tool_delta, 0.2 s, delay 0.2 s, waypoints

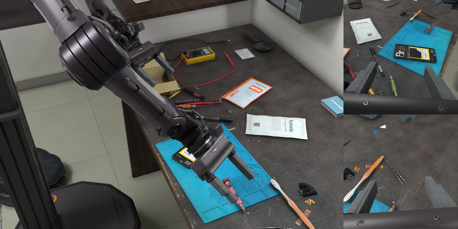R 135 743 670, 67 57 -47, -57 1 -82, 77. L -62 701 1102, 68 47 -57, -65 0 -76, 77. Camera 863, -3 61 79, 100 4 0

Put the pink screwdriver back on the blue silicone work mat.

R509505497506499495500 L500499500500501500500
